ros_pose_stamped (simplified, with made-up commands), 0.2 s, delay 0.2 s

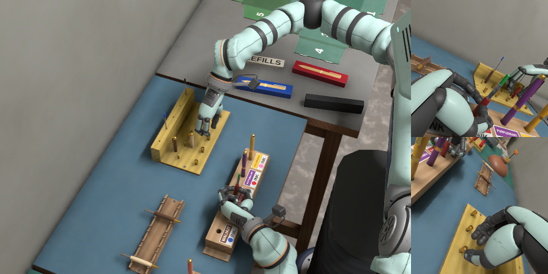R 527 -86 912, 0 0 -100, 39 92 0, 17, tips 13 25 104, 18 54 105, 4 54 106. L 424 75 916, 11 -97 -23, -99 -11 0, 0, tips 15 -30 90, 16 -47 91, 5 -38 54. Base. Camera 319 777 1999, 15 -60 -78, -97 -24 0
right_pose: {position: {x: 0.5267, y: -0.0857, z: 0.9118}, orientation: {x: -0.197, y: -0.980, z: -0.001, w: 0.000}}
right_gripper: {position: 0.0167}
right_thumb: {thumb_x: 0.0126, thumb_y: 0.0247, thumb_z: 0.1042}
right_index: {index_x: 0.0177, index_y: 0.0541, index_z: 0.1051}
right_middle: {middle_x: 0.0036, middle_y: 0.0539, middle_z: 0.1057}
left_pose: {position: {x: 0.4236, y: 0.0746, z: 0.9157}, orientation: {x: 0.585, y: -0.524, z: 0.461, w: 0.412}}
left_gripper: {position: 0.0000}
left_thumb: {thumb_x: 0.0152, thumb_y: -0.0299, thumb_z: 0.0898}
left_index: {index_x: 0.0158, index_y: -0.0474, index_z: 0.0914}
left_middle: {middle_x: 0.0053, middle_y: -0.0376, middle_z: 0.0539}
base: {forward: 0.0000, left: 0.0000, turn_left: 0.000}

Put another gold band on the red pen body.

right_pose: {position: {x: 0.5247, y: -0.0848, z: 0.8920}, orientation: {x: -0.200, y: -0.980, z: 0.001, w: 0.000}}
right_thumb: {thumb_x: 0.0127, thumb_y: 0.0245, thumb_z: 0.1043}
right_index: {index_x: 0.0177, index_y: 0.0543, index_z: 0.1049}
right_middle: {middle_x: 0.0035, middle_y: 0.0539, middle_z: 0.1051}
left_pose: {position: {x: 0.4234, y: 0.0740, z: 0.9156}, orientation: {x: 0.586, y: -0.524, z: 0.461, w: 0.412}}
left_thumb: {thumb_x: 0.0157, thumb_y: -0.0327, thumb_z: 0.0887}
left_index: {index_x: 0.0163, index_y: -0.0442, index_z: 0.0897}
left_middle: {middle_x: 0.0053, middle_y: -0.0376, middle_z: 0.0538}
base: {forward: 0.0000, left: 0.0001, turn_left: 0.000}
